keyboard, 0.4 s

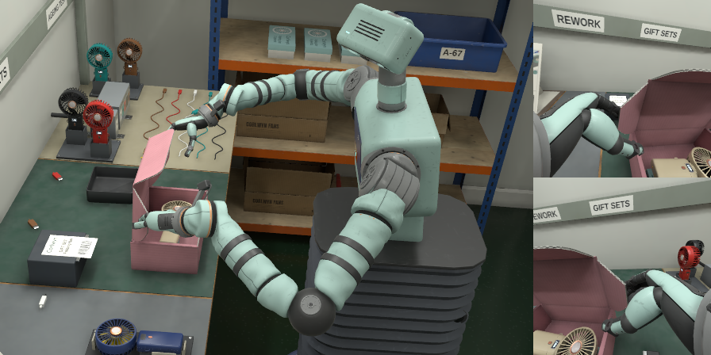R -168 982 1665, -20 64 -75, -97 0 26, 57, tips 13 8 105, 18 78 106, 3 77 105. L -178 982 1344, -16 64 75, 98 1 21, 58, tips 13 -7 106, 17 -75 108, 3 -79 105. Base. Camera 1162, 4 53 85, 100 -7 0

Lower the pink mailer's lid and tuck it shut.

R> a29 r4 w24 i3 q16 z2 thumb 0 -7 0 index 0 1 -1 L> a29 r4 s22 k3 e16 l1 thumb 0 4 -1 index 1 1 -1 middle 0 5 0
